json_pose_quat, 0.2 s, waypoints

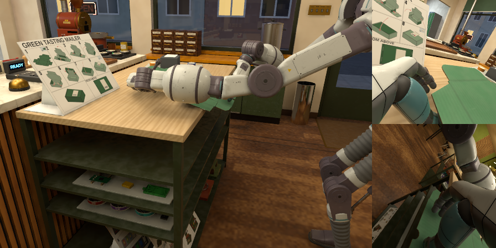R 625 30 865, 43 6 -90, 0 100 6, 62, tips 22 17 154, 30 99 154, 6 100 154. L 1014 131 891, -5 -81 -58, -98 15 -14, 62, tips 22 -17 153, 30 -99 154, 6 -99 155. Base. Camera 469 1294 1240, 26 -88 -39, -96 -29 1
{"right": {"position": [0.625, 0.030, 0.865], "rotation": [0.220, 0.005, 0.975, 0.031], "gripper": 0.062, "thumb": [0.022, 0.017, 0.154], "index": [0.030, 0.099, 0.154], "middle": [0.006, 0.100, 0.154]}, "left": {"position": [1.014, 0.131, 0.891], "rotation": [0.306, 0.553, -0.695, 0.342], "gripper": 0.062, "thumb": [0.022, -0.017, 0.153], "index": [0.030, -0.099, 0.154], "middle": [0.006, -0.099, 0.155]}, "base": [0.000, 0.000, 0.000]}

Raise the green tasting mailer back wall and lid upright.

{"right": {"position": [0.625, 0.032, 0.865], "rotation": [0.219, 0.005, 0.975, 0.031], "thumb": [0.022, 0.016, 0.154]}, "left": {"position": [1.015, 0.132, 0.892], "thumb": [0.021, -0.017, 0.153], "middle": [0.006, -0.098, 0.154]}}
